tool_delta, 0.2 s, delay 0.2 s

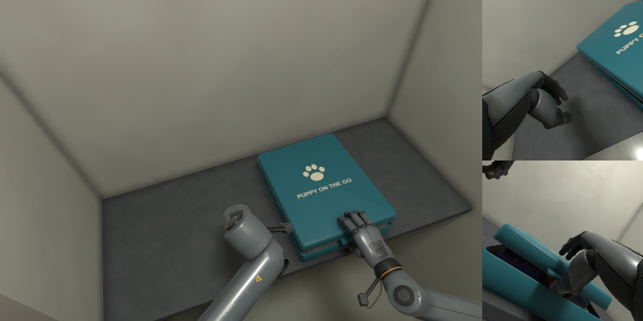R 232 822 410, -23 68 70, -21 -73 65, 59, tips 16 9 124, 27 85 125, 6 85 125, -16 85 121. L -55 746 383, 0 100 0, 32 0 -95, 26, tips 17 -26 124, 25 -68 125, 6 -68 125, -13 -40 67. Base. Camera 930, -7 76 64, 100 9 0

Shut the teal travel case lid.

R500491507500500500499t501500500i500500500r500500500 L500500500500500500499t500500500i500500500m500500500r500500500 B500500500
